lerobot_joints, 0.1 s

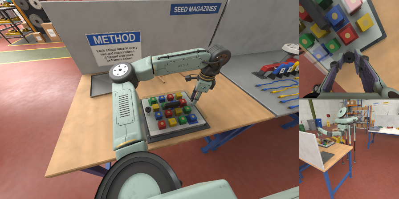R joints -7 101 77 105 -104 -100 23, 549 -343 87, 0 0 -100, 84 -55 -1, 30. Torso joints 620. Base. Camera 234 -17 499, 66 -14 -74, -21 -98 0
{"j1.pos": -7.2, "j2.pos": 100.7, "j3.pos": 76.8, "j4.pos": 105.1, "j5.pos": -104.3, "j6.pos": -99.8, "j7.pos": 22.9, "grip.pos": 25, "t1.pos": 620.3, "forward.pos": 0.0, "left.pos": 0.0, "turn_left.pos": 0.0}

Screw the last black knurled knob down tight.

{"j1.pos": -7.3, "j2.pos": 100.6, "j3.pos": 76.8, "j4.pos": 105.2, "j5.pos": -104.1, "j6.pos": -99.9, "j7.pos": 49.4, "grip.pos": 15, "t1.pos": 619.8, "forward.pos": 0.0, "left.pos": 0.0, "turn_left.pos": 0.0}
